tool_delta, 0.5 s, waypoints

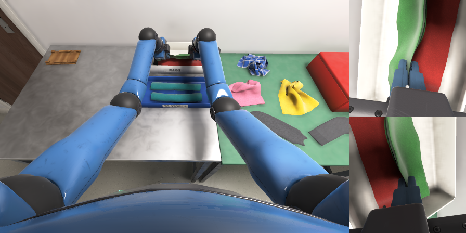R 100 577 713, -12 83 55, -1 -55 83, 3. L -43 576 715, 29 81 52, -5 55 -83, 6. Base. Head 0 60. Camera 636, 0 87 50, 100 0 0

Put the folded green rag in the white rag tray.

R498494501500500500497 L500506501500500500494 B500500500
